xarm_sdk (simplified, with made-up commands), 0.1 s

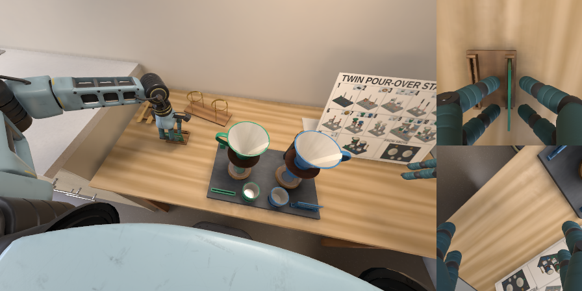R 301 -441 1021, 0 0 -100, 63 78 0, 112, tips 19 -66 131, 19 66 132, -19 66 132, -19 -66 131. L 451 270 837, 0 0 -100, -100 -4 0, 20, tips 18 18 131, 19 -18 131, -19 -18 131, -19 18 131. Base. Head 12 57. Camera 121 13 1340, 53 11 -84, 20 -98 0
right.set_servo_cartesian([301.1, -440.6, 1021.0, -180.0, -0.2, 140.9])
right.set_gripper_position(850)
right.move_thumb(18.8, -66.4, 130.6)
right.move_index(18.6, 65.9, 131.5)
right.move_middle(-18.6, 66.1, 131.5)
right.move_ring(-18.6, -65.8, 130.9)
left.set_servo_cartesian([451.2, 269.8, 836.9, -179.8, 0.0, -87.7])
left.set_gripper_position(154)
left.move_thumb(18.5, 18.4, 131.3)
left.move_index(18.6, -18.0, 131.0)
left.move_middle(-18.6, -18.3, 131.4)
left.move_ring(-18.6, 18.2, 131.3)
base.move(0.0, 0.0, 0.0)
head.move(11.6, 57.4)

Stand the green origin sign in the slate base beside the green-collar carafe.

right.set_servo_cartesian([301.2, -440.4, 1021.0, -180.0, -0.1, 140.9])
right.set_gripper_position(846)
right.move_index(18.6, 65.2, 131.7)
right.move_middle(-18.6, 65.3, 131.6)
right.move_ring(-18.6, -65.9, 130.8)
left.set_servo_cartesian([451.0, 269.6, 836.7, -179.8, 0.0, -87.8])
left.set_gripper_position(108)
left.move_thumb(18.5, 12.4, 131.3)
left.move_index(18.6, -13.0, 131.0)
left.move_middle(-18.6, -12.3, 131.4)
left.move_ring(-18.6, 12.2, 131.3)
base.move(0.0, -0.1, 0.0)
